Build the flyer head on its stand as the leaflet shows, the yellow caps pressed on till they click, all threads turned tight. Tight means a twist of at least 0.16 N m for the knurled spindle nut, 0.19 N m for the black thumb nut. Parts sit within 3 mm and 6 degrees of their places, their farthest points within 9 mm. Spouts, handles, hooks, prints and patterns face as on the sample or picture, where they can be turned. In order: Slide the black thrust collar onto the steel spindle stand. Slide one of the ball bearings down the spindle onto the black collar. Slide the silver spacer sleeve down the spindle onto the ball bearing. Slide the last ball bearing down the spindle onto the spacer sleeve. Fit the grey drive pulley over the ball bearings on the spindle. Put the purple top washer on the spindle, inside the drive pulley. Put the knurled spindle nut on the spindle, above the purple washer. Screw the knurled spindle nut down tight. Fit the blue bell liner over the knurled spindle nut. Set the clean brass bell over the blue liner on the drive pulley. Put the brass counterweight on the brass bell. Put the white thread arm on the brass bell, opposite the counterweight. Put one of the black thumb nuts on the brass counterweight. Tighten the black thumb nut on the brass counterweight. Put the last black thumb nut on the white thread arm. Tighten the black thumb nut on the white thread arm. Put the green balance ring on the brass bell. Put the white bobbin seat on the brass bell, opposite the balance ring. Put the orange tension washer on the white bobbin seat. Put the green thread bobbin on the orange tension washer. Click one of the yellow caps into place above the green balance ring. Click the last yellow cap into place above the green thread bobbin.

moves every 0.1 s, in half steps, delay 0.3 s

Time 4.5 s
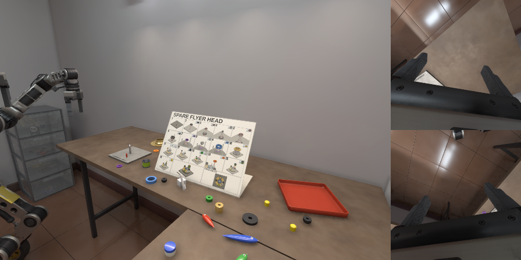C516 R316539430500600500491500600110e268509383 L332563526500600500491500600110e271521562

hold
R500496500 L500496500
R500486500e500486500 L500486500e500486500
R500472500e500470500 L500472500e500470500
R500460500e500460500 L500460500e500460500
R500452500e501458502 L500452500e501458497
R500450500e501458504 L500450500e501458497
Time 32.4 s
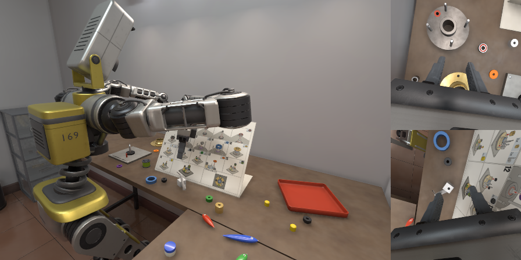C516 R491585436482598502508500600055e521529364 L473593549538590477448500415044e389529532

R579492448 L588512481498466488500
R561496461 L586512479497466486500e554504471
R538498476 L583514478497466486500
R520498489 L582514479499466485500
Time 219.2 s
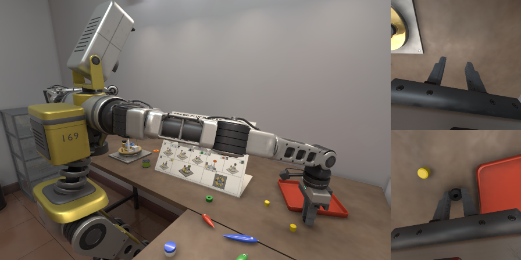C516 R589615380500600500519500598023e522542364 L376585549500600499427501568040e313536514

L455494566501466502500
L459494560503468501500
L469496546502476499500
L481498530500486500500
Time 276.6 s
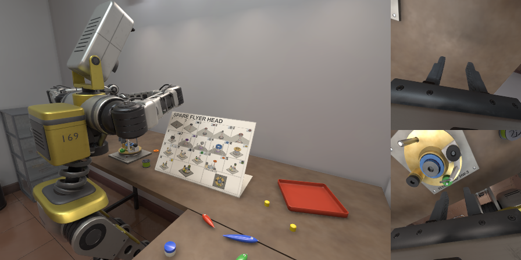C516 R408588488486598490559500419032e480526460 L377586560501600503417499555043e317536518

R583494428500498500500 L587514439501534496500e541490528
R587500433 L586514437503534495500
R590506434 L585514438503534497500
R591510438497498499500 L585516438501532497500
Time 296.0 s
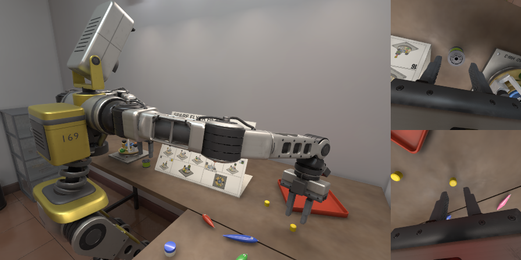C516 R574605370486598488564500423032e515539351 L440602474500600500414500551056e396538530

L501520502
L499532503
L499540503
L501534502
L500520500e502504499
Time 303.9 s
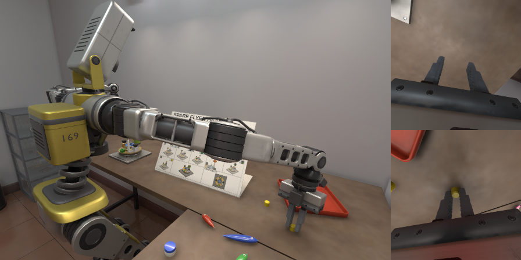C516 R574615371486598488564500423016e517540354 L371583562500600500409500542046e315536516

L474500524
L489500510
L497500503
hold
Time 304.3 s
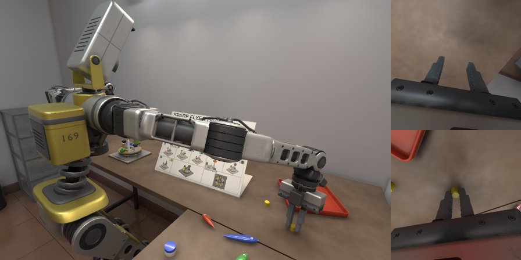C516 R574615371486598488564500423016e517540354 L361583571500600500409500542046e315537516

hold
R500488500
R497472503
R479456513
R458450525
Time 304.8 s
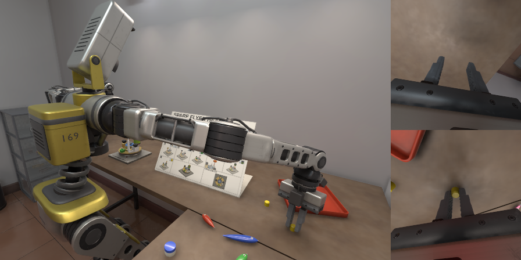C516 R574614371486598488564500423016e517540354 L361583571500600500409500542046e315537516

R436460541
R419476553
R412482557
R410484558
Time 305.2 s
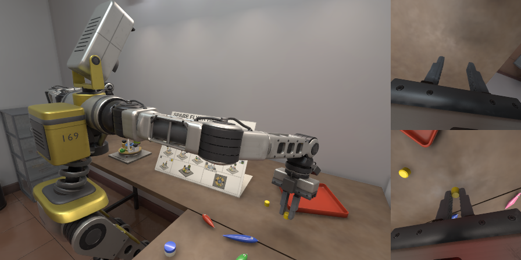C516 R565604377487598488564499423016e512538347 L361583571500600501409500542046e315537516

R410484558
R410484558501502502500
R408484559
R408484559e503504503
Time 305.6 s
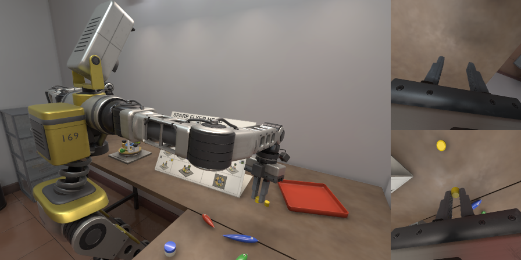C516 R546600390487598488564499423016e507538341 L361583571500600500409500542046e315537516

R410484558e510506509 Le502496499
R410484560
R410484560501502502500
R408484559
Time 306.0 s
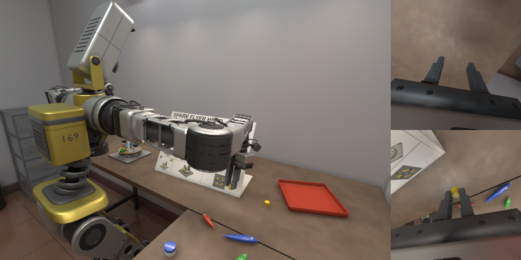C516 R526596402487598488564499423016e507539341 L361583571500600500409499542046e315537516

R410484558
R410484558
R410484560
R412482559
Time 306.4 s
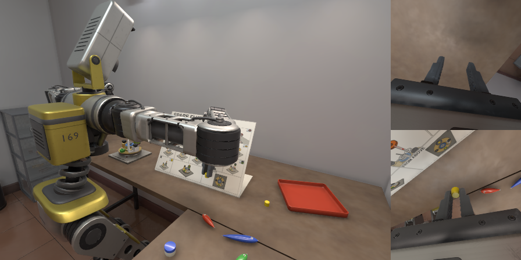C516 R506593415487598488563499422016e514538349 L361583571500600500409500542046e315536516

R410484558501502502500e540482594
R410484558e533474611
R410486560
R411488562
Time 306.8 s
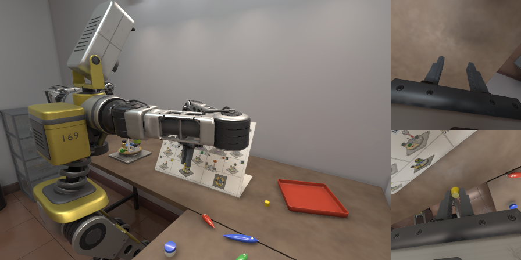C516 R486589428487598488563499422016e523535368 L361583571500600501409499542046e315536516

R414492565501502502500
R415494567
R413498567
R415502567501502502500e460488625
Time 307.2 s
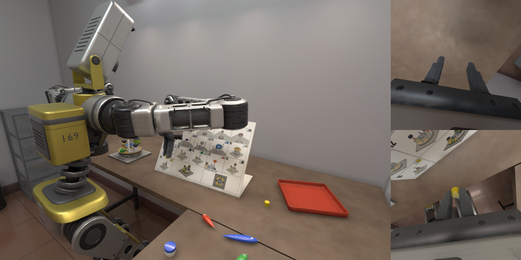C516 R467586441487598488563499422016e526531398 L361583571500600501409499542046e315536516

R418506570
R419508572503504501500
R419510574
R421512573
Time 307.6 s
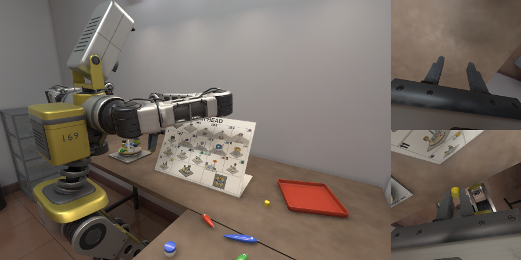C516 R448587456486598488562499421016e518528426 L361583571500600501409499542046e315536516

R421514573500502500500
R422514575
R422514575502502499500
R423514572503504501500
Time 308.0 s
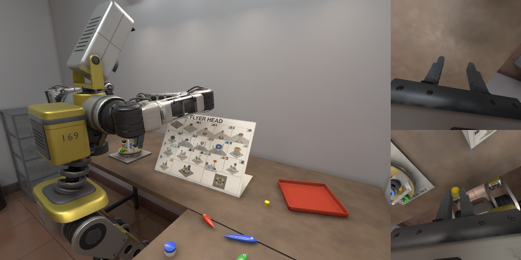C516 R430589471486598488560499420016e503530446 L361583571500600501409499542046e315536516

R428512569
R438510561
R458508546502502499500
R476506529
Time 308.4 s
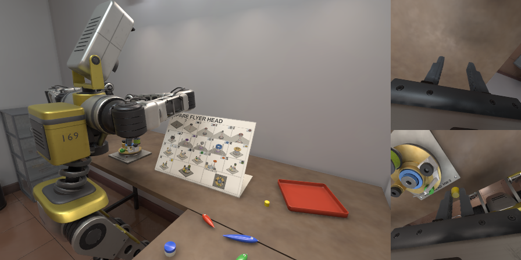C516 R413592486485598488559499419016e485532459 L361583571500600501409499542046e315536516

R491504516
hold
hold
hold
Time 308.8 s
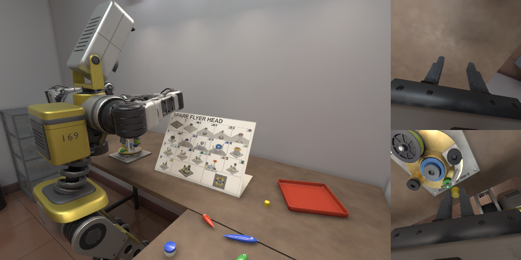C516 R406593493485598489558500419016e476533462 L361583571500600501409500542046e315536516

hold
R497504503
R492510507
R486518509
R485524511
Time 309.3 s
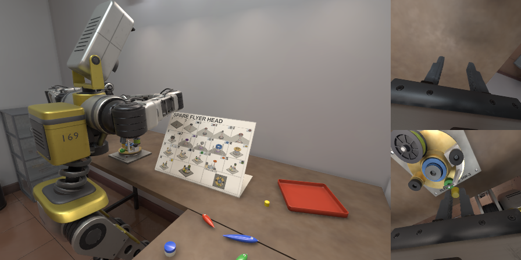C516 R406593493485598489558500419016e476533462 L361583571500600500409500542046e315536516

R490524508
R497520503
R500516500
R500514500
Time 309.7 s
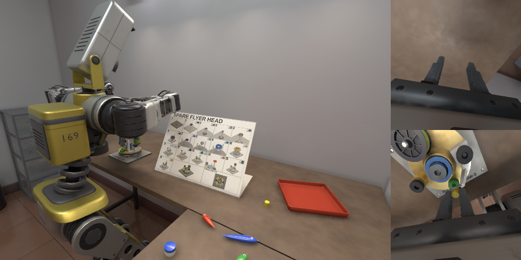C516 R403598495485598489558500419016e472536464 L361583571500600500409500542046e315536516

R500516500
R500514500
R500514500
R502518499
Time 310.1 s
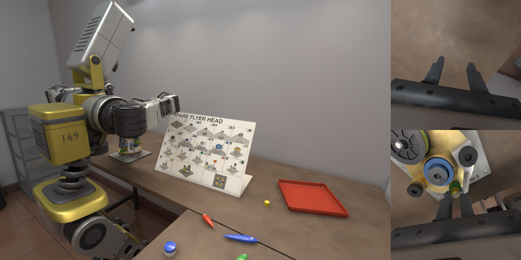C516 R403601496485598489558500419016e472537464 L361583571500600500409500542046e315536516

hold
hold
hold
R503508501499500498510
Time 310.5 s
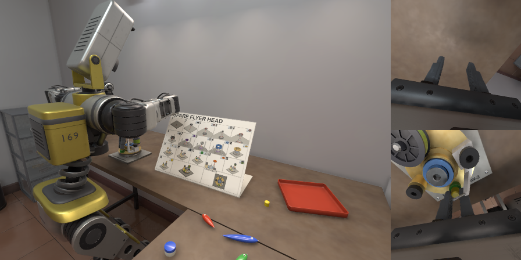C516 R403602495485598490558500419016e472538464 L361583571500600501409500542046e315536516

R503502501499500498507 L501500502
R502500499
R499494498
R500484500
R502470499
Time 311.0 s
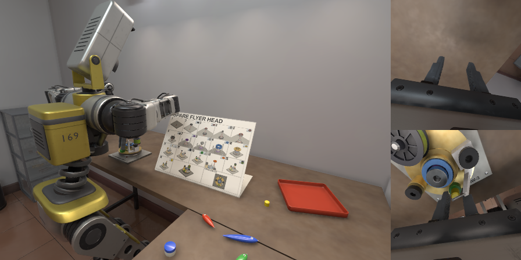C516 R403602496486598489558500419023e472538464 L361583571500600500409500542046e315536516

R508448493501494497500
R515430482504486494510
R528432470508478491500
R541446459509472490500
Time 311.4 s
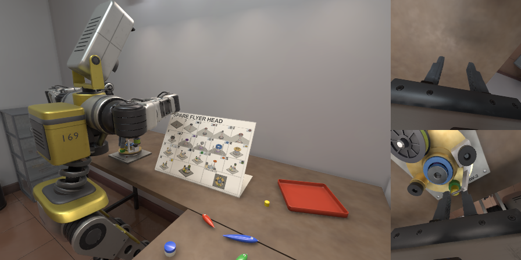C516 R404597495486598489559500419023e473534463 L361583571500600500409500542046e315536516

R561464450509470490500
R578478442509472490500
R590490440508478491500
R595500443504484494500
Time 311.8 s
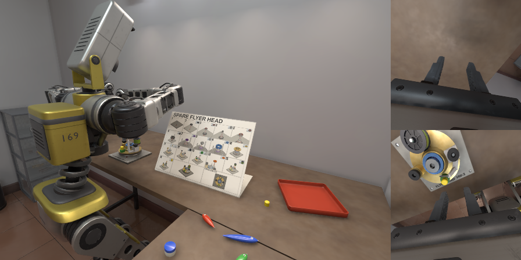C516 R411584488494600494572501431033e482524459 L361583571500600500409500542046e315536516

R595508445503488497500
R596512446503490497500
R598514446501490497500
R598514446501490497500
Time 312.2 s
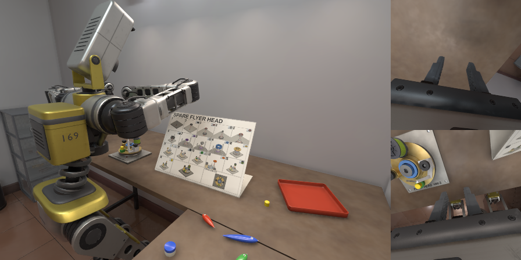C516 R431582475499600499582500443033e500522447 L361583571500600500409500542046e315536516

R596514446501492497500
R596514446501492497500
R596514446501492497500
R596514446503492497500
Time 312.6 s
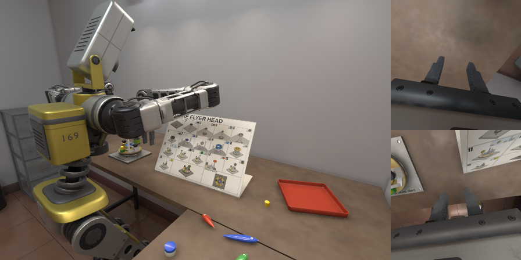C516 R452585463501600502586500449033e517525426 L361583571500600500409500542046e315536516

R596514446503492497500
R596514446503492497500
R596512446503490497500
R596512446501490497500
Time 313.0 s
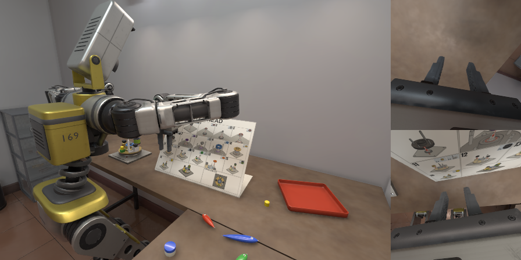C516 R473588451502600504589500455033e526530397 L361583571500600500409500542046e315536516

R596512446502492499500
R596514446504492499500
R596514446503490497500
R596512446503490497500
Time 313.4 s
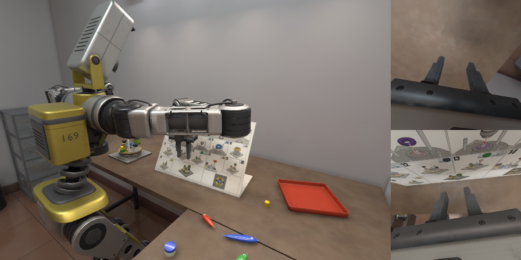C516 R494591439503600506592500461033e523535368 L361583571500600500409500542046e315536516

R597512448503492497500
R597512448503492497500
R597512448504490499500
R596512446504490499500e473506471
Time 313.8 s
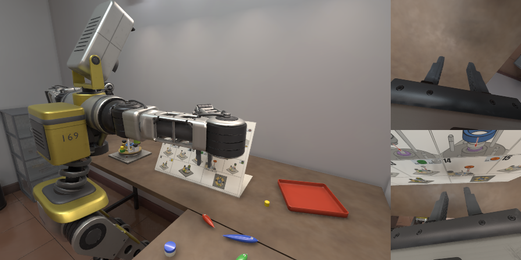C516 R515593428503599510594500467033e513538349 L361583571500600500409500542046e315536516

R596514446503490497500e481508481
R594514447503490497500e488504489
R594512447504492499500e496500499
R592514448502492499500e502500506
